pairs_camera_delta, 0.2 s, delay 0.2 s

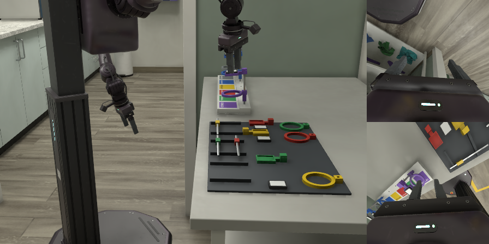R 171 -184 1431, 9 87 48, -61 43 -66, 32. L -243 24 1963, 27 85 45, -48 -28 83, 110. Base. Camera 1305, -1 -94 -33

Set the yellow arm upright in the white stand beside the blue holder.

R: position x=-13 y=+23 z=-7 rotation rx=+4.4 ry=+6.1 rz=+6.4 | L: position x=+0 y=+0 z=+0 | base forward=+0 left=+0 turn_left=+0.0
